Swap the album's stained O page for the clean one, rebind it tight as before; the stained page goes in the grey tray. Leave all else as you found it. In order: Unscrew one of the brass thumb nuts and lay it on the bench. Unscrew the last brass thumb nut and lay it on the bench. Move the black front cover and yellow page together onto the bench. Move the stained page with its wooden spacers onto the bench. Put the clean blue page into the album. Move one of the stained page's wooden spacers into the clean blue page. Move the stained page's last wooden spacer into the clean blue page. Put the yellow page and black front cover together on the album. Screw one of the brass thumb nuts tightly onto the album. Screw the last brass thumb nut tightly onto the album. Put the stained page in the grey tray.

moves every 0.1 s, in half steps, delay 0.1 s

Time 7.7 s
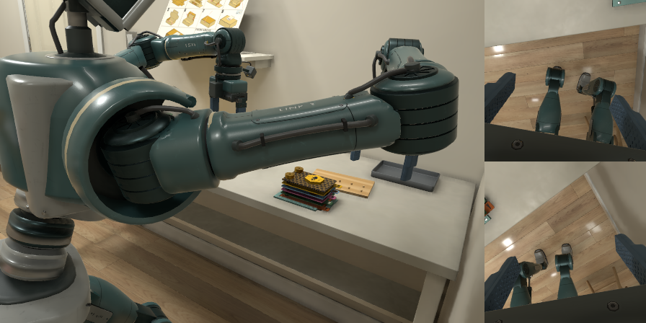C520 R569564421500600501555501417110e545520351 L490565479500600500555500417110e429522523

hold
L503500502507498488500
L509498505519498472500
L509496508528496461500
L510496506528496458500
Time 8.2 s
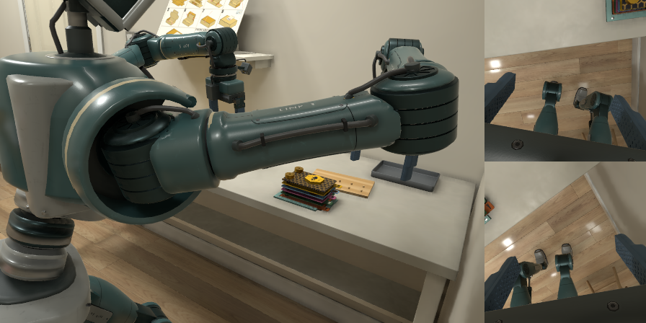C520 R569564421500600501555501417110e545520351 L491565480513599510556500417110e427521524

L507496504519498469500
L503498502508500486500
hold
hold
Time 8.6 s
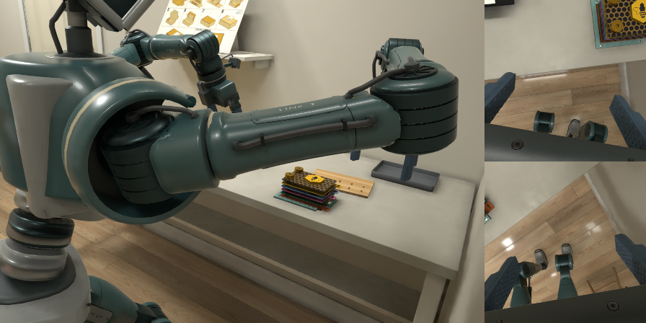C520 R569564421500600501555501417110e545520351 L492564481531593521557500418110e424520525

hold
B500501500
B502503502
B504507503
B506510505
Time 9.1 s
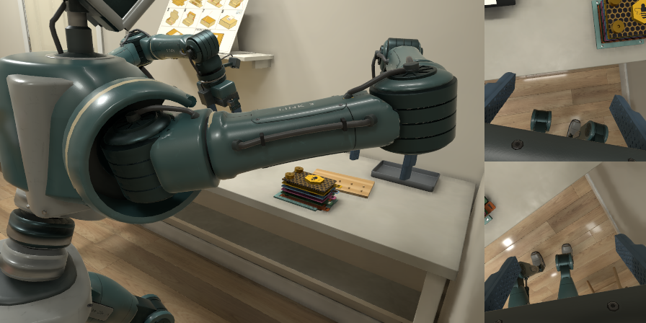C520 R569564423500600501556501417110e545520352 L492564482531593521558500418110e424520525

B507513506
B509517508
B510520510
B512523511
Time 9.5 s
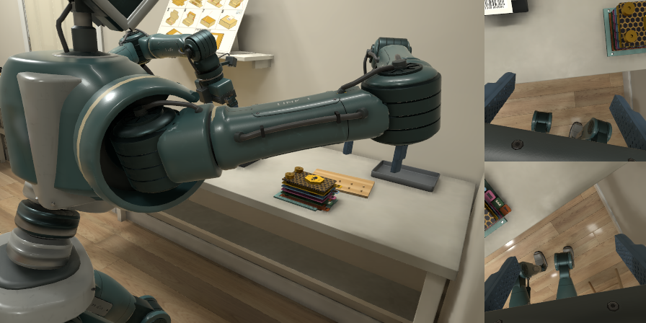C520 R568564433500600501557501418110e545520361 L489564491530593522559500419110e421520532

B513525512
B514527513
B515529514
B517532515
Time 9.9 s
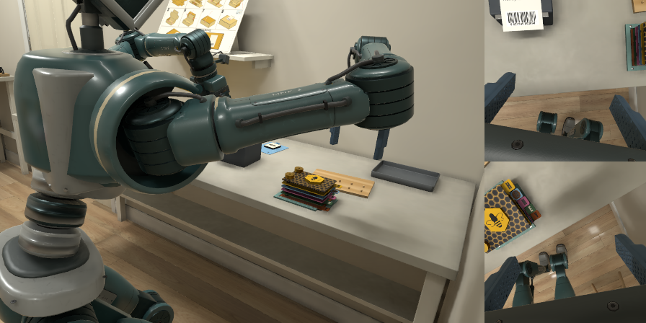C520 R565564451500600501561501420110e545520377 L484564506529593523562500422110e414520543

B518534516
B518535517
B519536518
B520537518
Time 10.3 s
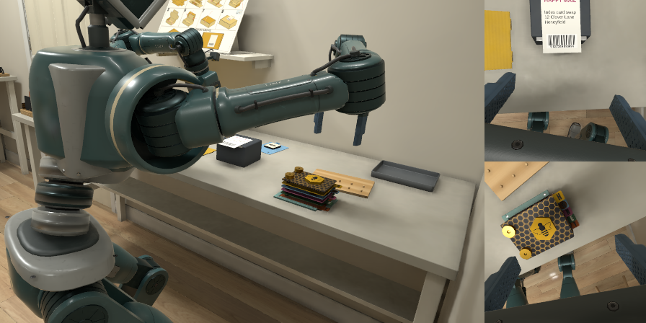C520 R560564475500600501565501424110e544520400 L476564526528593525566500425110e405520559

B520538518
B520539518
B520539518
B520539519
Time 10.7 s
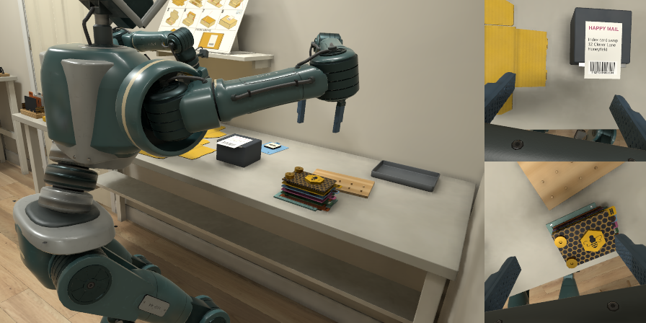C520 R553564502500600501569501427110e541520425 L467564548527593526570500429110e394520577

B519537518
B519537518
B519536517
B518535517
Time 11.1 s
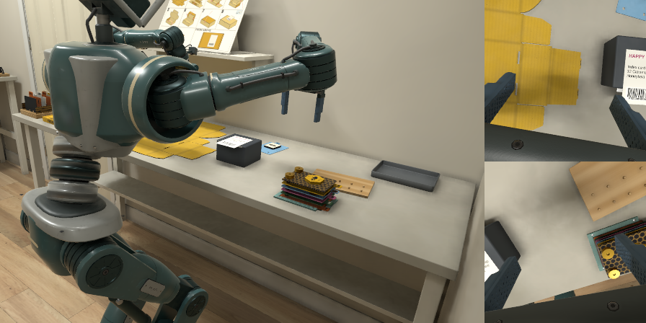C520 R544564527500600501573501431110e537520451 L456564568525593528574500433110e381520593

B517533516
B517531515
B516529514
B514527513
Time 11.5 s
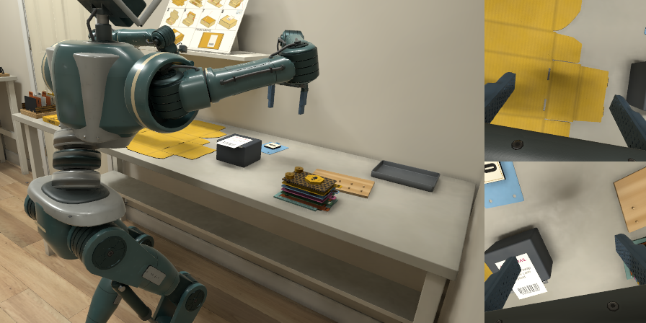C520 R536564549500600501576501435110e532520473 L445564586524593529577500437110e369520608

B512524511
B511522510
B510519509
B509515508
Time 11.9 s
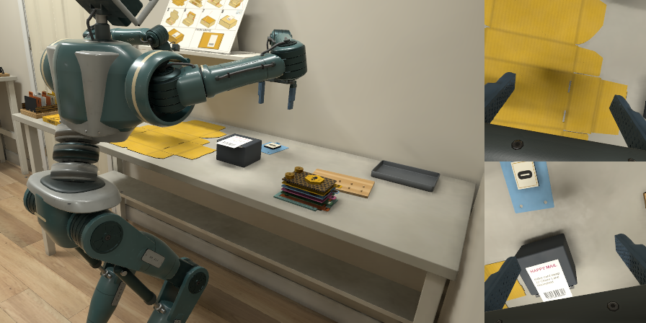C520 R529564564500600501578501438110e528520489 L437564598523593530580500439110e360520618

B507512506
B505509504
B503506503
hold
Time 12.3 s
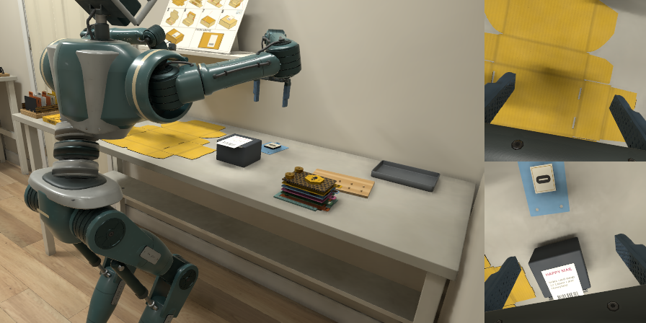C520 R526564572500600501579500439110e525520497 L434564604522593530581500441110e355520623

hold
hold
hold
hold
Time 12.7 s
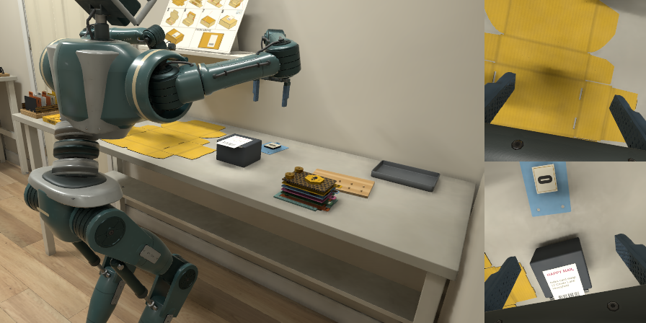C520 R526564572500600501579501439110e525520498 L433564604522593530581500441110e355520623

hold
R496500502502502501500
R490502505506502506500
R482502510509504512500
R473502514513508517500e503504490
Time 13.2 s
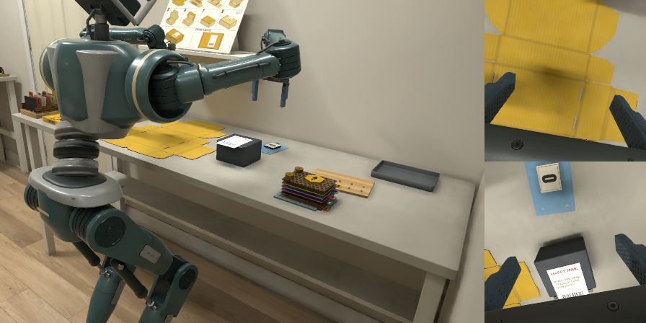C520 R524564573497600504578505438110e525520498 L433564604522593530581500441110e355520623

R462500519517512522500e505504489
R456494522518514528500e506508487
R448488527521518534500e507512481
R443482528524522541500e507512476
